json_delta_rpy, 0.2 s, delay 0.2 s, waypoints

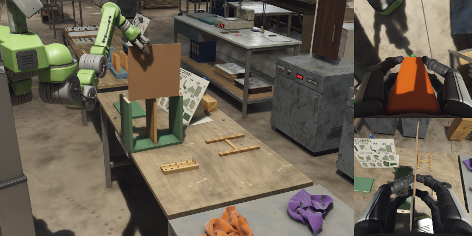R 659 103 542, 64 -16 -75, -18 -98 6, 0, tips 19 -2 143, 18 11 144, -18 7 145, -18 -5 145. L 10 732 298, -1 0 -100, -82 58 0, 35, tips 19 24 145, 18 -26 146, -18 -25 146, -18 26 146. Base. Camera -435 -1496 988, 58 72 -39, 78 -63 0

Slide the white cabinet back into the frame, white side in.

{"right": {"position": {"x": 4.0, "y": -2.0, "z": 0.8}, "rotation": {"roll": 0.4, "pitch": 0.1, "yaw": 0.0}, "thumb": {"thumb_x": -0.1, "thumb_y": 20.2, "thumb_z": -13.1}, "index": {"index_x": 0.0, "index_y": -33.9, "index_z": -22.9}, "middle": {"middle_x": 0.0, "middle_y": -39.9, "middle_z": -31.8}, "ring": {"ring_x": 0.0, "ring_y": 39.6, "ring_z": -31.0}}, "left": {"position": {"x": -0.5, "y": -0.3, "z": 1.2}, "rotation": {"roll": 0.0, "pitch": 0.2, "yaw": -0.2}, "grip": 0.16, "thumb": {"thumb_x": -0.6, "thumb_y": -30.4, "thumb_z": -15.0}, "index": {"index_x": -1.0, "index_y": 44.1, "index_z": -23.0}, "middle": {"middle_x": 0.0, "middle_y": 43.0, "middle_z": -24.0}, "ring": {"ring_x": -1.0, "ring_y": -43.0, "ring_z": -22.0}}, "base": {"forward": -0.5, "left": -0.1, "turn_left": 0.0}}
